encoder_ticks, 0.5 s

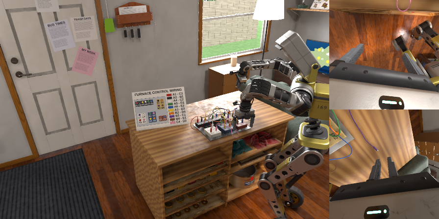R joints 94 54 -89 102 69 -98 8, 498 -321 240, 25 -33 -91, 56 -72 42, 20. L joints -49 138 39 130 -78 57 -154, 331 190 170, 0 0 -100, -72 -70 0, 110. Torso joints 361. Base. Camera 78 1572 990, 46 -77 -45, -87 -49 -5
3122,2666,1034,3212,2833,931,2136,20,1493,3617,2490,3531,1156,2692,291,110,361,0,0,2048

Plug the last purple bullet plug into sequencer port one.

3105,2555,934,3019,2836,864,1950,20,1492,3617,2490,3531,1156,2692,290,110,361,0,0,2048
